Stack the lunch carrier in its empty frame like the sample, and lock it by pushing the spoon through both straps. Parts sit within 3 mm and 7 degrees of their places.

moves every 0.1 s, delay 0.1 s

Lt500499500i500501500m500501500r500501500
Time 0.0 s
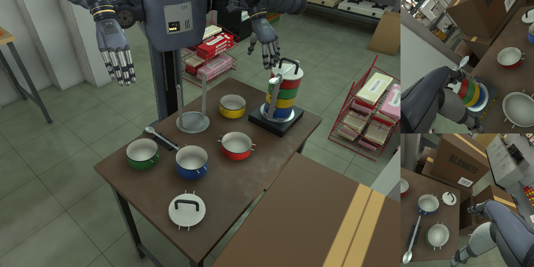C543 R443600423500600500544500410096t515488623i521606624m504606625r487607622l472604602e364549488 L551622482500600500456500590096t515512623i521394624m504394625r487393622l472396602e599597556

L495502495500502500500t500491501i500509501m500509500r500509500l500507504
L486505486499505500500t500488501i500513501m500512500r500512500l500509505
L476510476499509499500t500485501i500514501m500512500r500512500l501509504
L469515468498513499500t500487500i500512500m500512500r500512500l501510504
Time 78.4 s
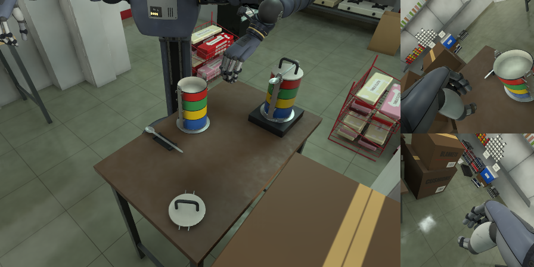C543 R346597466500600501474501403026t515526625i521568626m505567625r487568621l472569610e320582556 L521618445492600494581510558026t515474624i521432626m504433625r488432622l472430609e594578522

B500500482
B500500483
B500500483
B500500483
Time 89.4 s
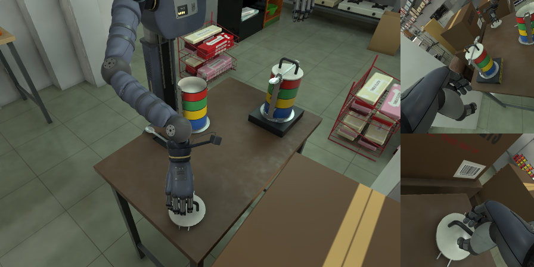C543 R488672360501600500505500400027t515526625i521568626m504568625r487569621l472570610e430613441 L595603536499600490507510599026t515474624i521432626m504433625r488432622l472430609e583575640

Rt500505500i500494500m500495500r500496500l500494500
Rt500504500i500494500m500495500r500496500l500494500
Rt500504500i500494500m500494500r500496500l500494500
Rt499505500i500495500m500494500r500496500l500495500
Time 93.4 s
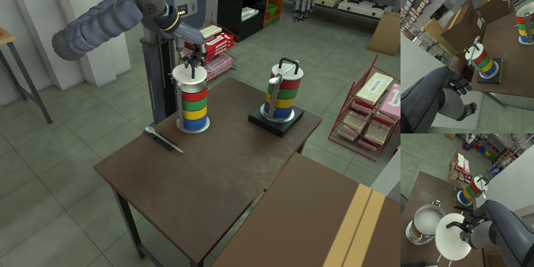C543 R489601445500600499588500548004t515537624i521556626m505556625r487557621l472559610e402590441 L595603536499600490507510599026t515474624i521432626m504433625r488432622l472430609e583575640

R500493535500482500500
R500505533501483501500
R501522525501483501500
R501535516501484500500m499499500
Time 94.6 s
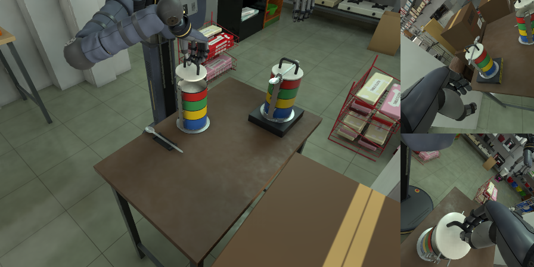C543 R489614463500600500559500580004t515538624i520557625m504556626r487557621l472559610e406597441 L595603536499600490507510599026t515474624i521432626m504433625r488432622l472430609e583575640

R500498500t500502499i501498500m500499499
hold
R501499500
hold
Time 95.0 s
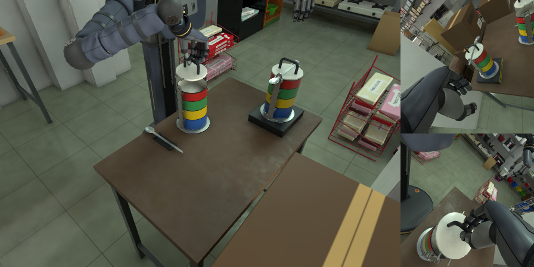C543 R489614463500600500559500580004t515537624i521556625m504556625r487557621l472559610e406597441 L595603536499600490507510599026t515474624i521432626m504433625r488432622l472430609e583575640

hold
hold
hold
R499502500499502499500t500502500
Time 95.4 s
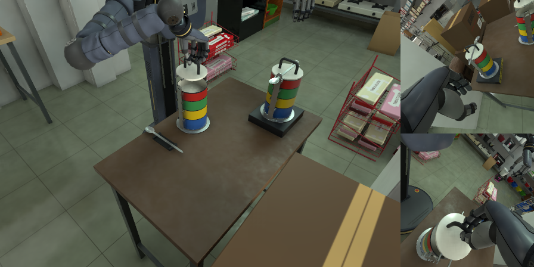C543 R489614463500600500559501580004t515537624i521556625m504556625r487557621l472559610e407597441 L595603536499600490507510599026t515474624i521432626m504433625r488432622l472430609e583575640

R499504501499505498500
R499505501499507497500
R498506501498507497500
R499507500i499499499
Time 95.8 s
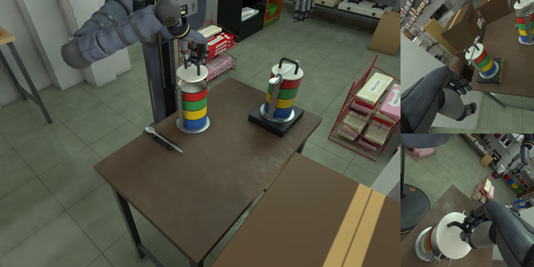C543 R489615463503600498565500576004t515537624i521556625m504556625r487557621l472559610e401597443 L595603536499600490507510599026t515474624i521432626m504433625r488432622l472430609e583575640

R500508500m499500500
R501509500t501503499m499500500
R500510500i500499500m501500500
R499510500m501500500
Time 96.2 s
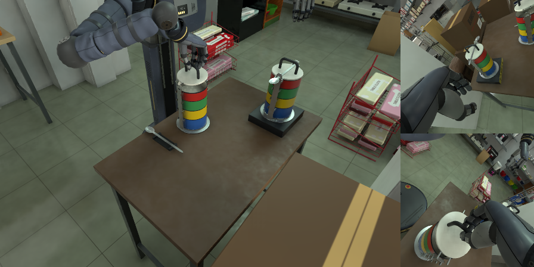C543 R489619463503600497567500574003t515538624i520556625m503556625r487557621l472559610e400597443 L595604536499600490507510599026t515474624i521432626m504433625r488432622l472430609e583575640

R499509500t500502500
R500508500
R500508500
R500506500i500498500
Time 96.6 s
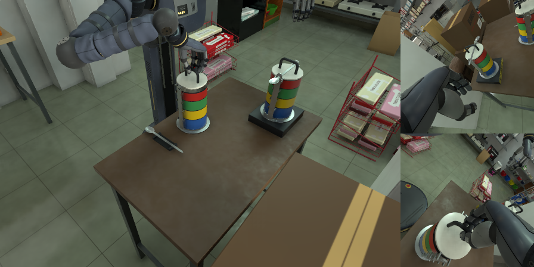C543 R489623463503600497567500574004t515538625i521557625m504557625r487557621l472559610e399598444 L595603536499600490507510599026t515474624i521432626m504433625r488432622l472430609e583575640

hold
hold
Rt500502499
Ri500498499
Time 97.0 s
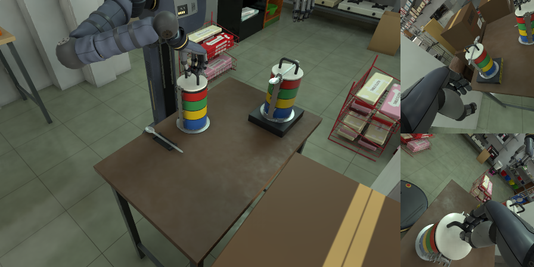C543 R489624463503600497567500575004t515538625i521557626m504557625r487557621l472559610e399598444 L595603536499600490507510599026t515474624i521432626m504433625r488432622l472430609e583575640

hold
R500500501
R500501501
R500503501
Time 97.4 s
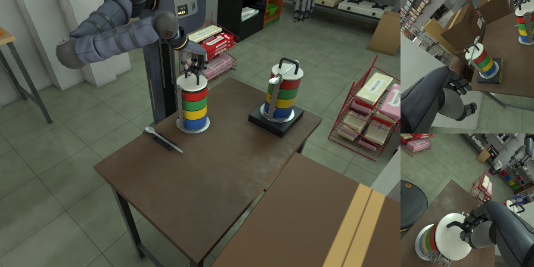C543 R489624463503600497567500574004t515538624i521556625m504557625r487557621l472559610e399599444 L595603536499600490507510599026t515474624i521432626m504433625r488432622l472430609e583575640

R500505500
R500504500i501498499
R500502500
Rt500501499
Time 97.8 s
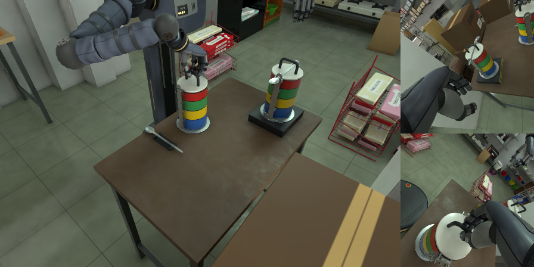C543 R489626463503600497567500574004t515538624i522556625m504557625r487557621l472559610e398599444 L595603536499600490507510599026t515474624i521432626m504433625r488432622l472430609e583575640

hold
hold
Rt500502500i499498500
Rt500501500i499500500r500498500l500498500
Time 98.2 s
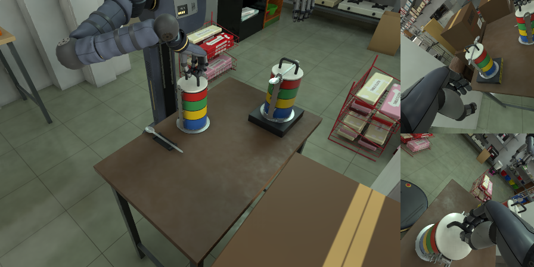C543 R489626463503600497567500574004t515537624i522556625m504557625r487557621l472559610e398599444 L595603536499600490507510599026t515474624i521432626m504433625r488432622l472430609e583575640

Rt500501500i500500499r500499500l500499500
R500499500t500499500i501501500m500501500r500501500l500501500
R500498500t500498500i501502500m500503500r500503500l500504500
Rt500496500i500503500m500504500r500505500l500505500
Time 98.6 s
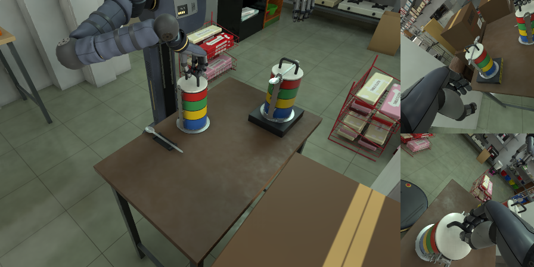C543 R489626463503600497567500575006t515536624i522557625m504557625r487557621l472559610e399599444 L595603536499600490507510599026t515474624i521432626m504433625r488432622l472430609e583575640

R499498500t500495500i500505500m500506500r500506500l500506500
Rt500489500i500512500m500511500r500510500l500511500
R500499500i499510500r500509500
R500496500l500507500
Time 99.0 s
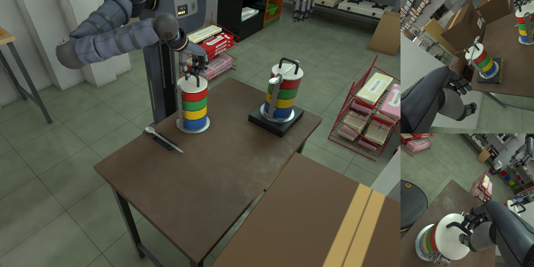C543 R489625463503600497567500574023t515528624i522566625m504567625r487566621l472569610e398599444 L595603536499600490507510599026t515474624i521432626m504433625r488432622l472430609e583575640

R500487500r500503500
R501478500500502500500
R504475501500508500500e504491496
R508477502501513500500e505490496
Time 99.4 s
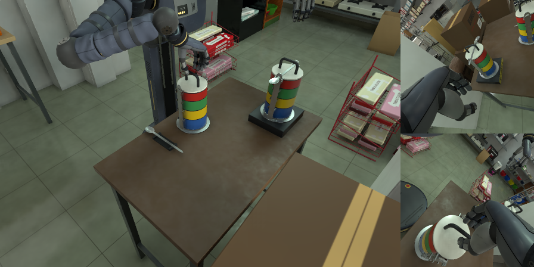C543 R490619463503600497569500573031t515524624i521570625m504570625r487571621l473573610e400597443 L595603536499600490507510599026t515474624i521432626m504433625r488432622l472430609e583575640

R513483502501516500500
R517489501500518500500
R518493501500518500500
R517494502501518500500
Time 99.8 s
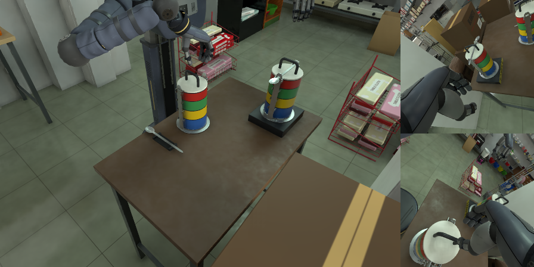C543 R495612463502600497584500554031t515524624i521570625m504570625r487571621l473573610e404595441 L595603536499600490507510599026t515474624i521432626m504433625r488432622l472430609e583575640

R516493502501518500500
R516492501500518500500
R516491501500517500500
R516494501500517500500
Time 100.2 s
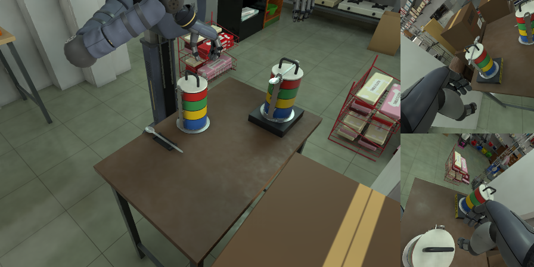C543 R502609464501600497595500530031t515524624i521570625m504570625r487571621l473573610e411594439 L595603536499600490507510599026t515474624i521432626m504433625r488432622l472430609e583575640

R515501501501517500500
R513508502501516500500
R508512501500512500500
R503512501500508500500
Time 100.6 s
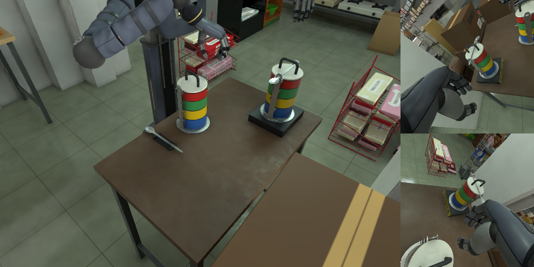C543 R508611465500600498600500507031t515524624i521570625m504570625r487571621l473573610e416595438 L595603536499600490507510599026t515474624i521432626m504433625r488432622l472430609e583575640

R500507500500504500500
R499502500
hold
hold
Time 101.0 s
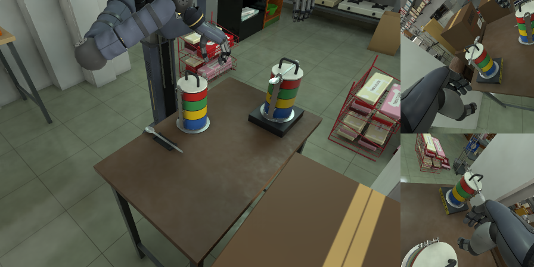C543 R508613465500600498600500502031t515524624i521570625m504570625r487571621l473573610e415596438 L595603536499600490507510599026t515474624i521432626m504433625r488432622l472430609e583575640

hold
hold
R500501500
R500501500500501500500
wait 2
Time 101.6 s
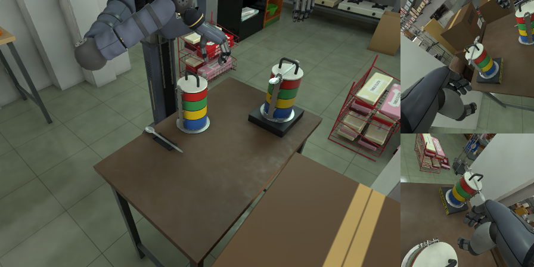C543 R509613465500600498600500501031t515524624i521570625m504570625r487571621l473573610e415596438 L595603536499600490507510599026t515474624i521432626m504433625r488432622l472430609e583575640

B500500499
B500500493
B500500482
R499500499 B500500468
L499500498 B500500456
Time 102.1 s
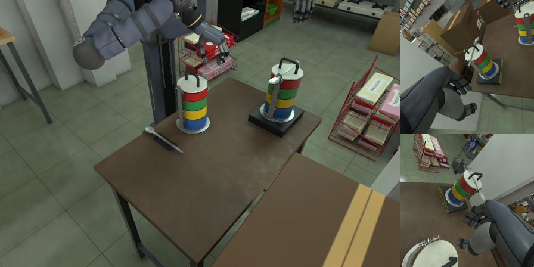C543 R505613463500600498600500498031t515524624i521570625m504570625r487571621l473573610e409596440 L594604532499599490510510599026t515474624i521432626m504433625r488432622l472430609e586575634

B500500445
B500500437
R499500500 B500500430
L499499500 B500500425
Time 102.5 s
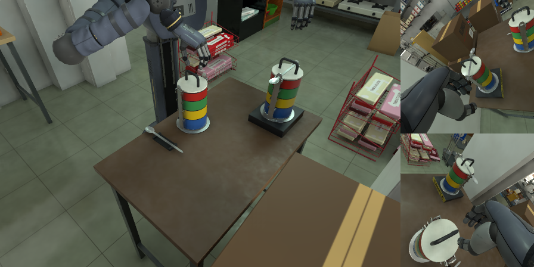C543 R487613457500600498598500481031t515524624i521570625m504570625r487571621l473573610e387596452 L586604510497600491527510596026t515474624i521432626m504433625r488432622l472430609e596575610

B500500422
R499500500 B500500422
B500500423
L500500500 B500500426
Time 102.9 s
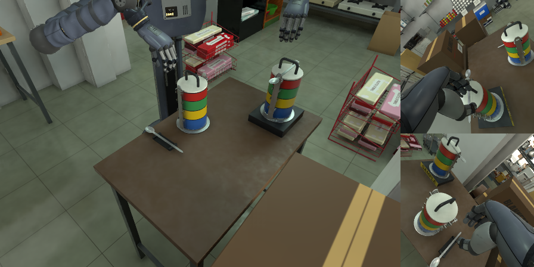C543 R460613454499600498591500459031t515524624i521570625m504570625r487571621l473573610e362596472 L569603482495600491548510587026t515474624i521432626m504433625r488432622l472430609e602575578

B500500432
B500500440
B500500449
L501500501 B500500459
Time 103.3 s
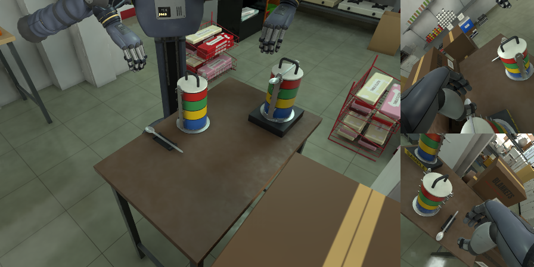C543 R438613456499600498582500442031t515524624i521570625m504570625r487571621l473573610e345596492 L550603463494600493564510576026t515474624i521432626m504433625r488432622l472430609e601575552

B500500471
R502500500 B500500484
L502500501
hold
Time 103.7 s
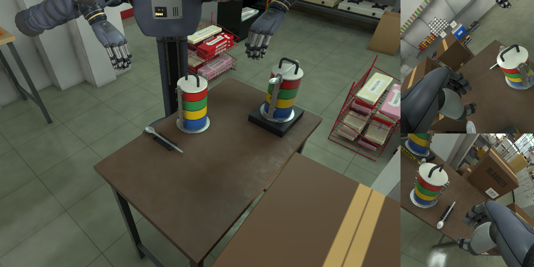C543 R429614458499600498577500436031t515524624i521570625m504570625r487571621l473573610e341596499 L542603457493600493570510571026t515474624i521432626m504433625r488432622l472430609e600575544

hold
hold
hold
hold
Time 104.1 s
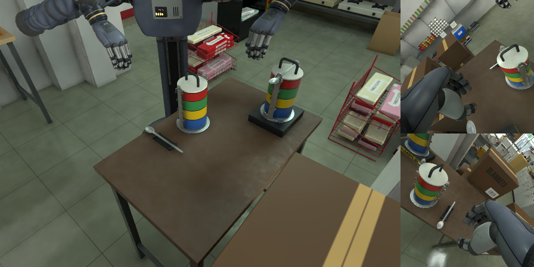C543 R430613458499600498577500436031t515524624i521570625m504570625r487571621l473573610e342596498 L542603457493600493569510571026t515474624i521432626m504433625r488432622l472430609e600575545

Rt500497501i500505502m500497498r500499500
Rt500487502i498516503m500484488r501491497l501495499
Rt500475501i496527501m501474469r502474479l504479490
Rt500470498i495528497m502479460r503470457l507467472
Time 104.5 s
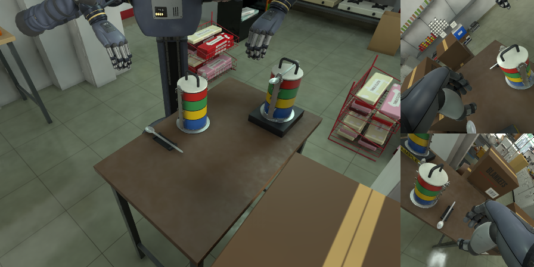C543 R430613458499600498577500436039t515515626i520582628m504558617r488564619l473569609e342596498 L542604457493600493569510571026t515474624i521432626m504433625r488432622l472430609e600575545

Rt500477497i496518496m502491465r501483457l505474457
Rm501498484r501495472l502489463
Rm500499494r500501487
Rm500501497r500500494
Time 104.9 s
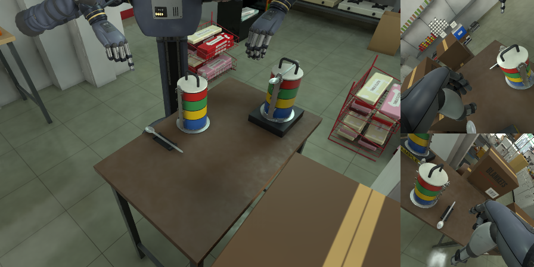C543 R430613458499600498577500436069t515489623i515604624m506543578r490540573l479538567e342596498 L542603457493600493569510571026t515474624i521432626m504433625r488432622l472430609e600575545

Rm500501497r500501496
Rl500500499
hold
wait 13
R504513497500504500500t500511502i500489502
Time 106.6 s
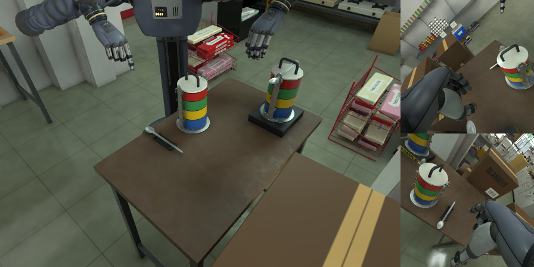C543 R430613458499600498577500436071t515488623i515605624m506544574r490540566l479539560e342596498 L542603457493600493569510571026t515474624i521432626m504433625r488432622l472430609e600575545

R508527494500508500500t500516500i500483499
R512540492500513500500t500515498i500485496
R513546491500517500500t500510493i500488488
R514547491500518499500t501511487i501490485
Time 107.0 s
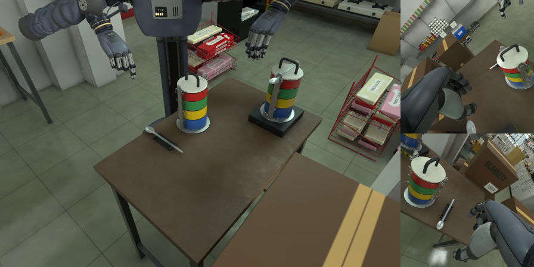C543 R434626456498600499567500426045t515504623i515587622m506544574r490540566l479539560e345604497 L542603457493600493569510571026t515474624i521432626m504433625r488432622l472430609e600575545

R514545491500519499500t501510486i500497493
R513543492500519500500t500505491i500498494
R512542492500519500500t499502498i499499499
R512542492500519500500t500505500i501493498m500500498r500500498l500501498
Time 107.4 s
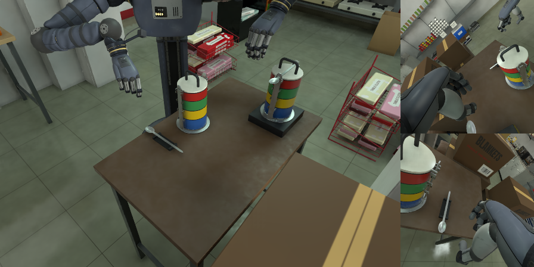C543 R439645452499600500545500411031t516515609i516579609m506544574r490540566l479539560e353616494 L542603457493600493569510571026t515474624i521432626m504433625r488432622l472430609e600575545

R513544492500520500500t500502500i500498500m500500499r500500499l500501500
R512546492500519500500t501505498i501495498m500500498r500500498l501500498e524527499
R511547492499517500500t500498498i500503499m500500501r500500501l501500501e523525502
R508541495499513500500e518521504
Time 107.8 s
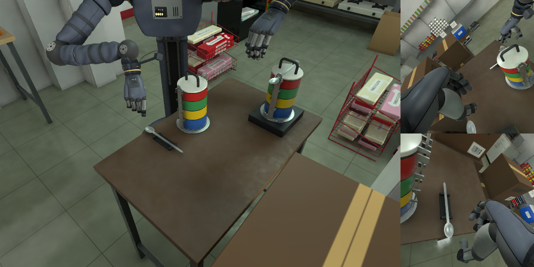C543 R445664449499600501518501402024t516519608i516574608m506544573r490540564l479539558e364627494 L542603457493600493569510571026t515474624i521432626m504433625r488432622l472430609e600575545

R504531498500509499500l500500501
R501516499500505499500t500498500
R500505500
hold
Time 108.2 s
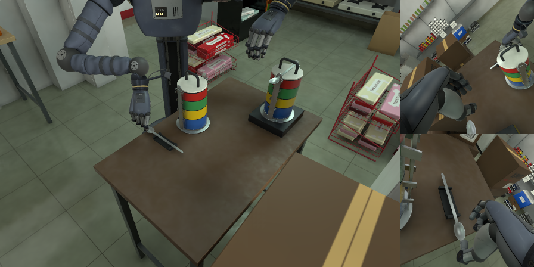C543 R446675447500600500506500400030t516516607i516578608m506544574r490540566l479539559e367632496 L542603457493600493569510571026t515474624i521432626m504433625r488432622l472430609e600575545

R500500500
R500501500
R500507500499500501500
R501513500
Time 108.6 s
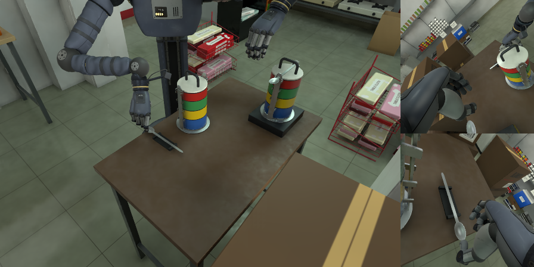C543 R446676447500600500506500400030t516515607i516578608m506544574r490540566l479539559e367632496 L542603457493600493569510571026t515474624i521432626m504433625r488432622l472430609e600575545

R501517500
R500517499
R499511500
hold
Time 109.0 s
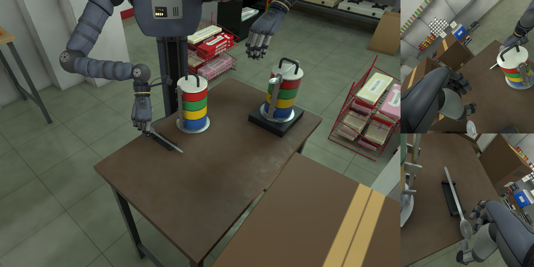C543 R446683447499600500506500400030t516515607i516578608m506544574r490540566l479539559e368634498 L542603457493600493569510571026t515474624i521432626m504433625r488432622l472430609e600575545

hold
hold
R500500500t501505499i501496500
hold
Ri500495500
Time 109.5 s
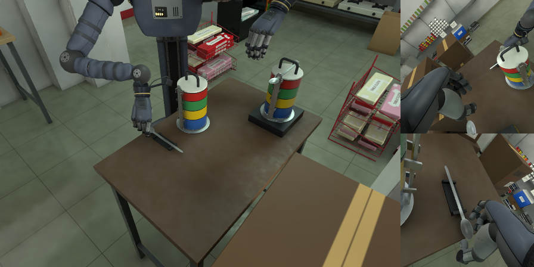C543 R446683447499600499506500400025t517519607i517575608m506544574r490540566l479539559e368634498 L542603457493600493569510571026t515474624i521432626m504433625r488432622l472430609e600575545

Rt500504500i500495500
Ri500495500
Ri501495500
Ri501495500
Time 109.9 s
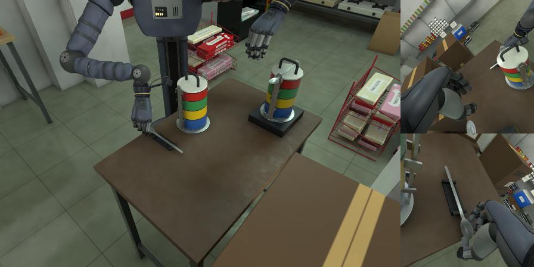C543 R446683447500600499506500400018t516523607i517569608m506544574r490540566l479539559e368634498 L542603457493600493569510571026t515474624i521432626m504433625r488432622l472430609e600575545

Rt501503500i500499500
Rt500500499i500499499
Rt500503498i500496498m500500499r500500499l500500499
Rt500506498i501492497m500500497r500500497l501500497
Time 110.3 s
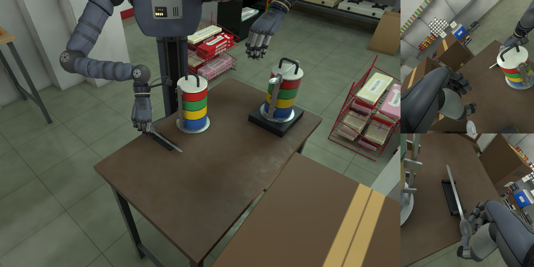C543 R446683447500600499506499400017t517523606i517567607m506544574r490540566l479539559e368634498 L542603457493600493569510571026t515474624i521432626m504433625r488432622l472430609e600575545

Rt500508498i501492497
R500498500t501508498i502491497m500500497r500500497l501501497
R500494500t501509497i502490497m500500497r500500497
R500489500m500500497l500500498
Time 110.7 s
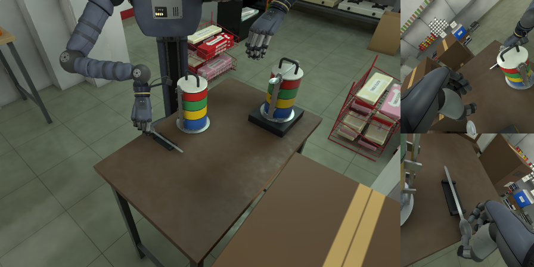C543 R446682447500600500506500400016t517524607i518567608m506544570r490540562l479540556e368634498 L542603457493600493569510571026t515474624i521432626m504433625r488432622l472430609e600575545

R500484500m500500497r500500497l500500498
R500485500
R500492500m500500497r500501497l500501498
R500498500
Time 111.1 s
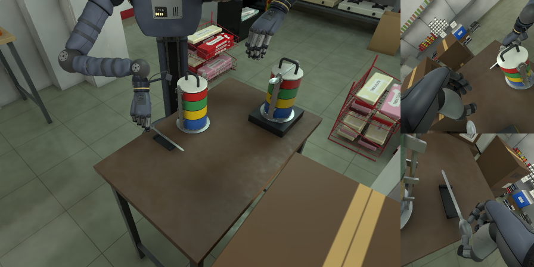C543 R447676447500600499506499400015t517525607i518567609m506544566r490540559l479540553e367633496 L542603457493600493569510571026t515474624i521432626m504433625r488432622l472430609e600575545

Rm500500497r500501498l500501498
hold
Rt501506498i501493497m500501498r500501499l501499502
Rl501500502
Rl501500502
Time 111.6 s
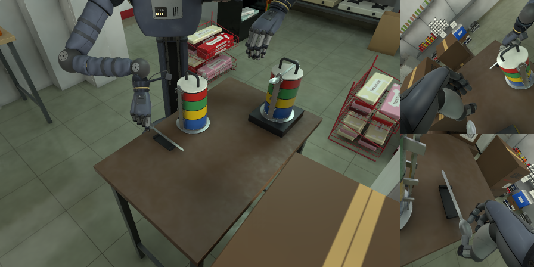C543 R447676447499600500506500400016t517525607i518567609m506545563r490542557l479541553e367633496 L542603457493600493569510571026t515474624i521432626m504433625r488432622l472430609e600575545

Rl501499502
Rt500506497
Ri500495498
hold
hold
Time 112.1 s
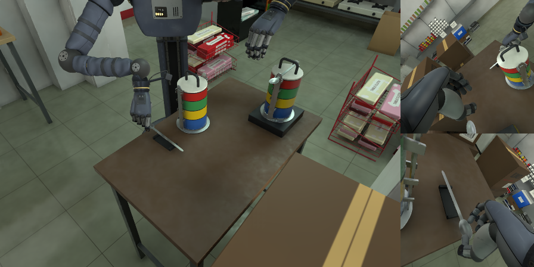C543 R447676447499600500506500400015t517526607i517568609m506545563r490542557l479540555e367633496 L542603457493600493569510571026t515474624i521432626m504433625r488432622l472430609e600575545

hold
hold
R499491497500495500500
R498482493500490499500e489485494
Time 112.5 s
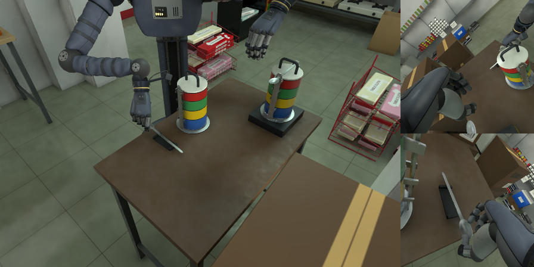C543 R446675447499600500509500400015t517526606i517568609m506545563r490542557l479539555e367632496 L542604457493600493569510571026t515474624i521432626m504433625r488432622l472430609e600575545

R497477488499486499500e485479493
R495477484500483498500
R495479482500481498500
R494481481500481498500
